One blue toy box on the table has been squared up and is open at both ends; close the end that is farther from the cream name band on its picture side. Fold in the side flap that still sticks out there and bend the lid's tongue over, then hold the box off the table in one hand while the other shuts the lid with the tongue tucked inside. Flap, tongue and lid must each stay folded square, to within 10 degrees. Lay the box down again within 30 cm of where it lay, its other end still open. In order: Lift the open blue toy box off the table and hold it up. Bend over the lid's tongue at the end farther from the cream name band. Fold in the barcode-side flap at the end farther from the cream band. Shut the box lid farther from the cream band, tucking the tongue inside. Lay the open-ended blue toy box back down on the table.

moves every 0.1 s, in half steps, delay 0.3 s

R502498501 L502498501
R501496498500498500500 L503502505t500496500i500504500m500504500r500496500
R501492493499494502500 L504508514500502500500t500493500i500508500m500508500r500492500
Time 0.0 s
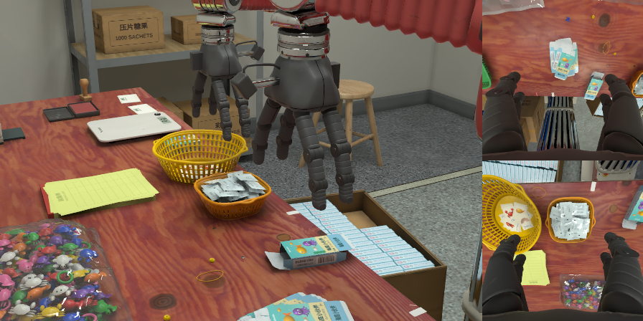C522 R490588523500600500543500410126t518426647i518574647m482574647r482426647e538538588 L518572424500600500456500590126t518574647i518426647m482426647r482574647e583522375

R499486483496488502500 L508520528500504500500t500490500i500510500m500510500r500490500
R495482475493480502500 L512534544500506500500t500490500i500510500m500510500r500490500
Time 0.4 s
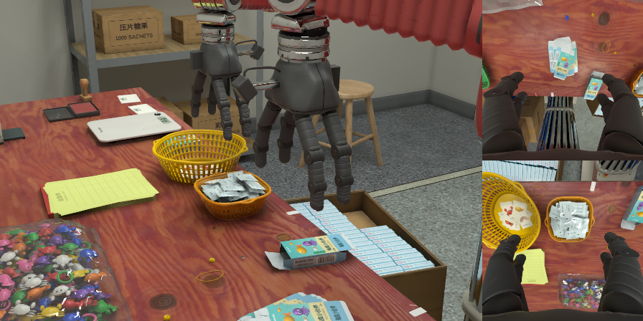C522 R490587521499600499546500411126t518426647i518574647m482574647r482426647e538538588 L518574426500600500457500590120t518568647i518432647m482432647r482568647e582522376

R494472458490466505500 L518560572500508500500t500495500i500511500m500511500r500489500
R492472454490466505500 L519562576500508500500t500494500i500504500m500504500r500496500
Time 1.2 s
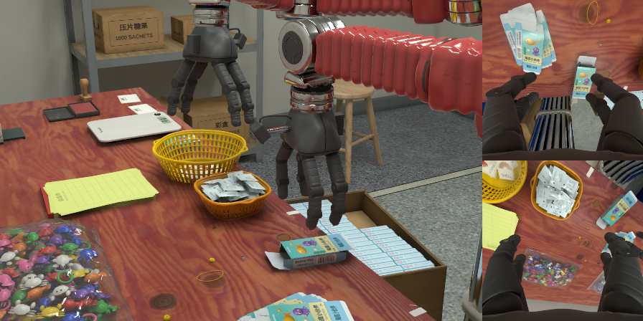C522 R486577504497599484581493441126t518426647i518574647m482574647r482426647e532538581 L525598455500600500468500595083t518552648i518454647m482454647r482546647e576535389

R492474457489466507500 L511542543t500499499i500495500m500495500r500505500
R492472457489468507500 L510526529502504501500
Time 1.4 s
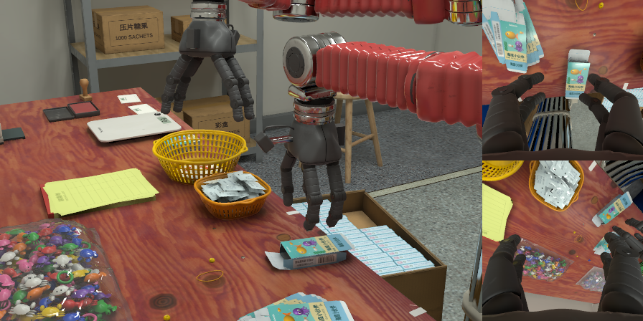C522 R485574499497598480588493452126t518426647i518574647m482574647r482426647e530538578 L527605463500600500472500596074t518549647i518459646m482459646r482541646e574539394

R492472457489468507500 L506512515
R491472455488466505500
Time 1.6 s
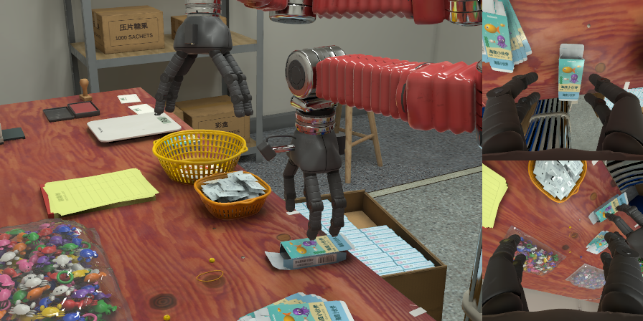C522 R484572494498597475593492465126t518426647i518574647m482574647r482426647e528538575 L528611468500600500474500596078t518548647i518454646m482454646r482546646e573542399

R493478468492474504500
R499488486
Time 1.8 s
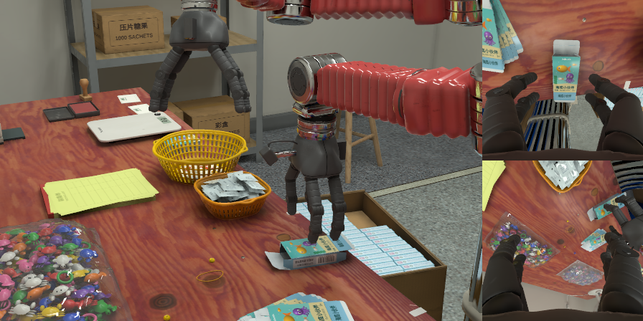C522 R483569489499596472597493476126t518426647i518574647m482574647r482426647e527538572 L529614471500600500475500597081t518549646i518452647m482452647r482548647e572544402

R503494497499498502500
hold
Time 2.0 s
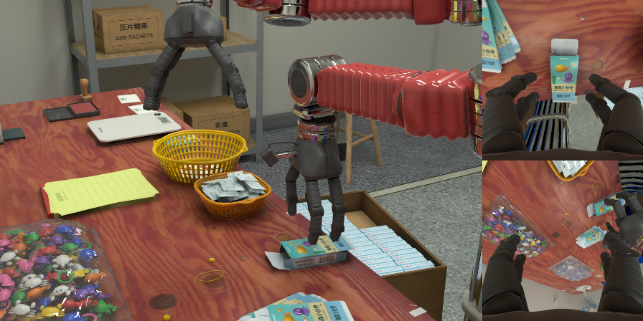C522 R481567485502595468599494489126t518426647i518574647m482574647r482426647e525538568 L529614471500600500475500597081t518549646i518452647m482452647r482548647e572544402

hold
hold
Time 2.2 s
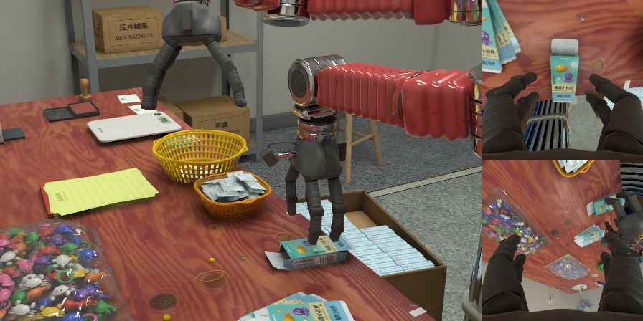C522 R481566483502594467599495491126t518426647i518574647m482574647r482426647e524538566 L529614471500600500475500597081t518549646i518452647m482452647r482548647e572544402

hold
R503496503 L503496500
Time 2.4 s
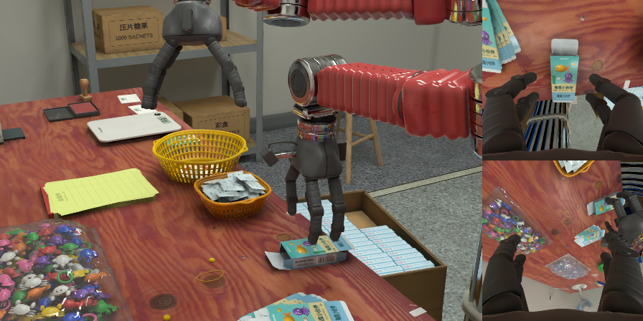C522 R481566484502594467599495491126t518426647i518574647m482574647r482426647e524538567 L529614471500600500475500597081t518549646i518452647m482452647r482548647e572544402

hold
hold
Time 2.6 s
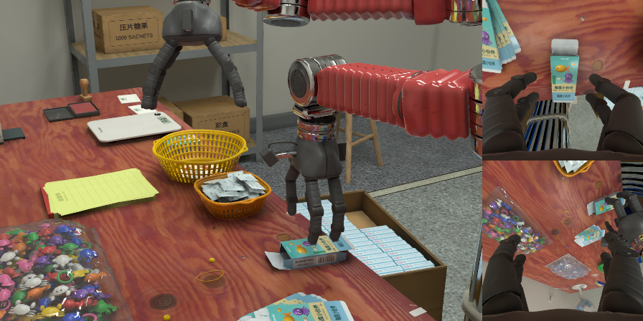C522 R481566484502594467599495491126t518426647i518574647m482574647r482426647e524538567 L529614471500600500475500597081t518549646i518452647m482452647r482548647e572544402

R503494497500498500500 L502498501t500498500i500501500m500501500r500499500
R498486480496486502500 L503510503t500495500i500504500m500504500r500496500
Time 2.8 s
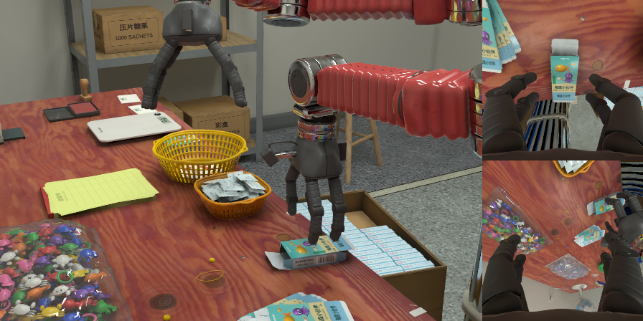C522 R481566484502594467599495491126t518426647i518574647m482574647r482426647e524538567 L529614471500600500475500597081t518549646i518452647m482452647r482548647e572544402

R494478464492472504500 L505524504t500495500i500506500m500506500r500494500
R491474458490468505500 L505538504t500485499i500521498m500521498r500479498
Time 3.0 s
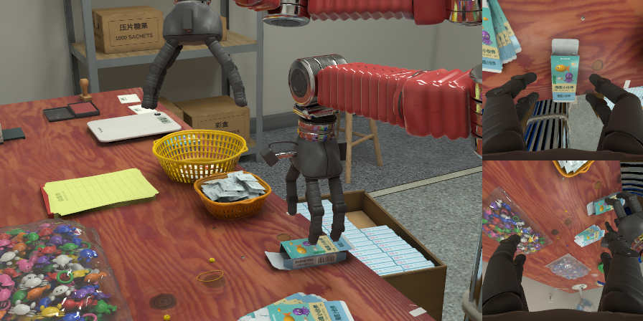C522 R481566484502594467599495491126t518426647i518574647m482574647r482426647e524538567 L529614471500600500475500597081t518549646i518452647m482452647r482548647e572544402

R491472458489468507500 L505546504t500499500i500502500m500502500r500498500
R492474459489470507500 L505544504
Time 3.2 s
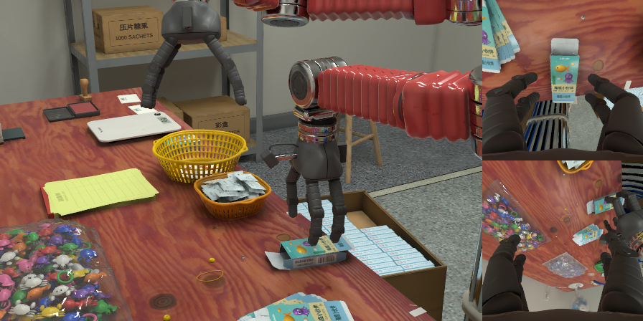C522 R481564481503594465600496498126t518426647i518574647m482574647r482426647e524538565 L529616471500600500475500597076t518545646i518454646m482454646r482546646e573545402

R494478466492474504500 L503532503
R497482476493480502500 L502522501i500496500m500496500r500504500
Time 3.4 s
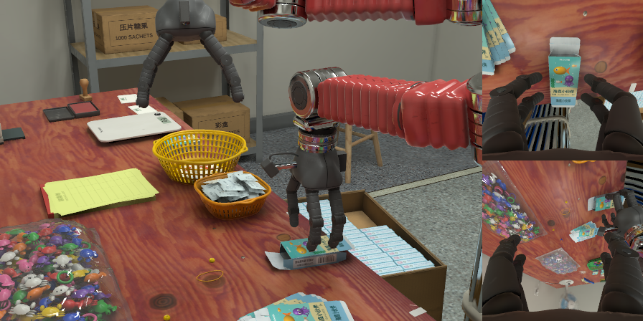C522 R480562476506592462599498511126t518426647i518574647m482574647r482426647e522537561 L529620471500600500475500597058t518538646i518464646m482464646r482536646e573547403

R499488486496488502500 L502510501
L502502501
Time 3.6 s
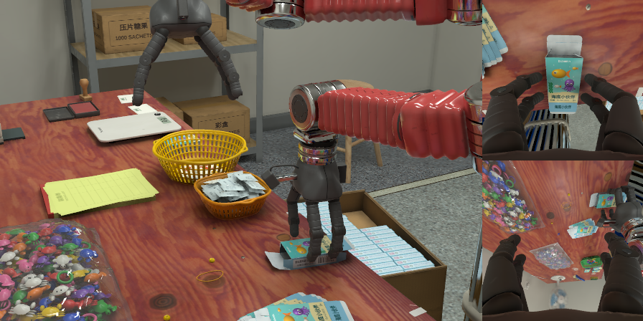C522 R479559472509591460598500521126t518426647i518574647m482574647r482426647e520537557 L530625472500600500475500597068t518542646i518459646m482459646r482541646e573550404

R501496498
hold
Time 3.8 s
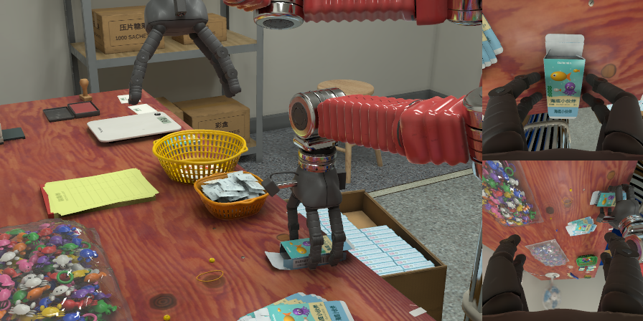C522 R478558470511590459596501528126t518426647i518574647m482574647r482426647e519536554 L530627472500600500475500597070t518543646i518457646m482457646r482543646e573551404

hold
Lt500498500i500502500m500502500r500498500
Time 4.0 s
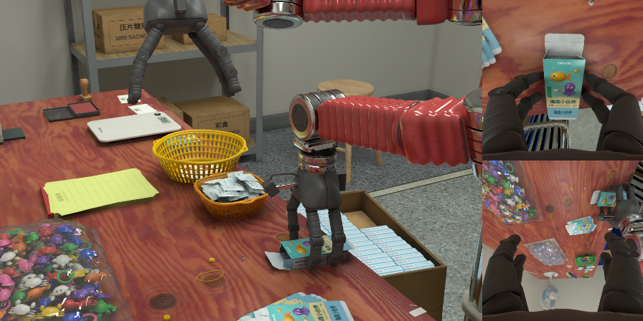C522 R478558469511590459596502529126t518426647i518574647m482574647r482426647e519536553 L530628472500600500475500597071t518544646i518457646m482457646r482543646e573551404

Lt500495500i500505500m500505500r500495500
Lt500495500i500505500m500505500r500495500
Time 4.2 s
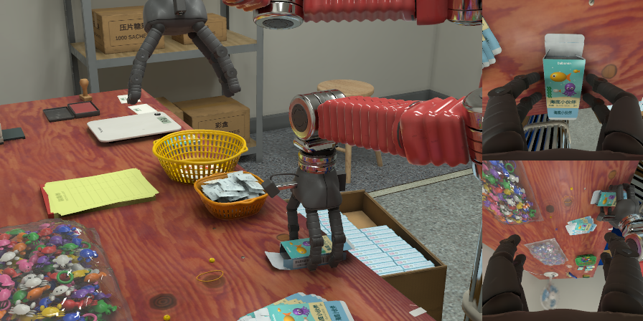C522 R478558469511590459596502529126t518426647i518574647m482574647r482426647e519536552 L530628472500600500475500597071t518544646i518457646m482457646r482543646e573551404

Lt500495500i500505500m500505500r500495500
Lt500495500i500505500m500505500r500495500
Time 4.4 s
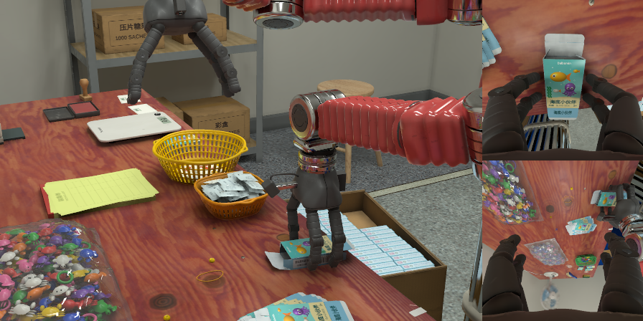C522 R478558469511590459596502529126t518426647i518574647m482574647r482426647e519536552 L530628472500600500475500597069t518542646i518457646m482457646r482543646e573551404

Lt500495500i500505500m500505500r500495500
Lt500495500i500505500m500505500r500495500
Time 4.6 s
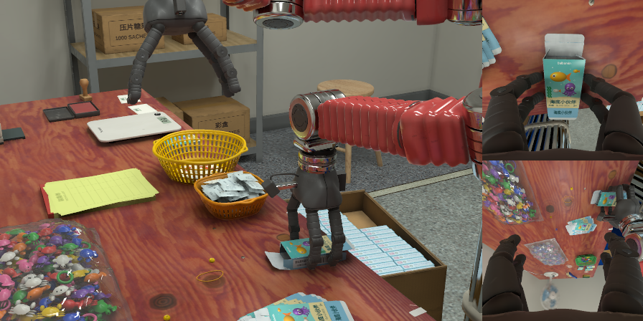C522 R478558469511590459596502529126t518426647i518574647m482574647r482426647e519536552 L530628472500600500475500597062t518539646i518461646m482461646r482539646e573551404

Lt500499500i500501500m500505500r500495500
Lt500498500i500504500m500503500r500497500
